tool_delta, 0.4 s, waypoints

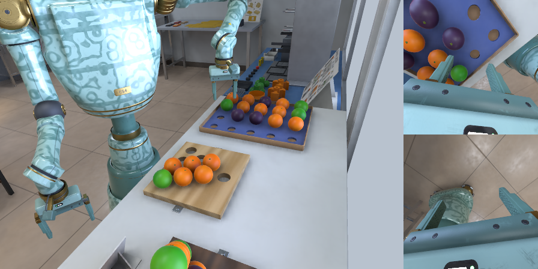R -437 618 516, 0 100 0, -87 0 -50, 110. L 66 419 957, 0 100 0, -100 0 -7, 68. Base. Camera 1385, -3 53 85, 100 6 0

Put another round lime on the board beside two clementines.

R500500500 L419481531500500470500 B500500500
